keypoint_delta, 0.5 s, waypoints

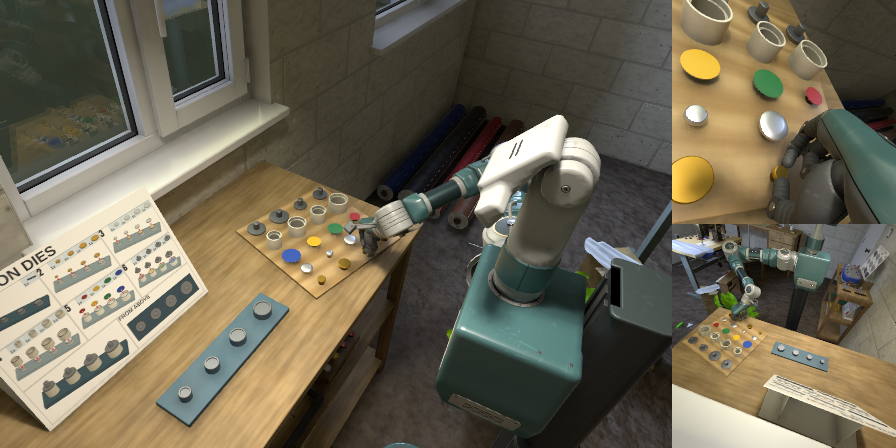R 135 870 914, -1 100 0, -25 0 97, 3, tips 18 33 107, 18 59 108, 6 43 65, -10 41 58, -21 41 52. Base. Camera 889, 4 65 76, 100 -6 0

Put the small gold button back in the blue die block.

R481476479501501505504501496t500505497i501493497m500501498r500502498l500501498 B500501500
